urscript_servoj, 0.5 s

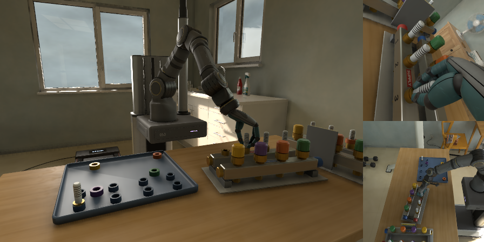R joints -32 31 -32 105 75 37 -93, 533 119 91, 2 1 -100, 75 67 2, 6, tips 12 28 104, 20 45 105, 5 49 104. Torso joints 573. Base. Camera 1050 -329 307, -90 39 -21, 39 92 0
servoj([-0.5532, 0.5487, -0.5562, 1.8271, 1.3089, 0.6479, -1.6167])
rq_move(235)
set_thumb([0.012, 0.028, 0.104])
set_index([0.020, 0.045, 0.105])
set_middle([0.005, 0.049, 0.104])
set_torso([0.573])
set_base([0.000, 0.000, 0.0000])

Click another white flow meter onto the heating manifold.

servoj([-0.5694, 0.5323, -0.5723, 1.8285, 1.2549, 0.6537, -1.5690])
rq_move(255)
set_thumb([0.014, 0.043, 0.099])
set_index([0.019, 0.039, 0.102])
set_middle([0.005, 0.043, 0.102])
set_base([0.000, 0.000, -0.0004])
